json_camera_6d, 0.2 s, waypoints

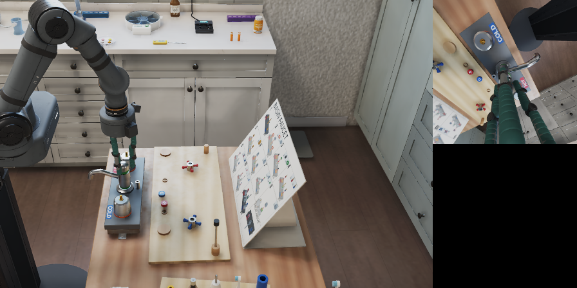R -290 64 1464, -4 80 60, -96 14 -24, 42. Base. Camera 1093, 4 -80 -60
{"arm": {"position": [-0.290, 0.064, 1.464], "rotation": [0.279, 0.587, -0.760, -0.960, 0.141, -0.243], "gripper": 0.042}, "base": [0.000, 0.000, 0.000]}

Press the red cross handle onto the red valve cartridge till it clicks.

{"arm": {"position": [-0.288, 0.050, 1.454], "rotation": [0.279, 0.588, -0.759, -0.960, 0.142, -0.243], "gripper": 0.042}, "base": [0.000, 0.000, 0.000]}
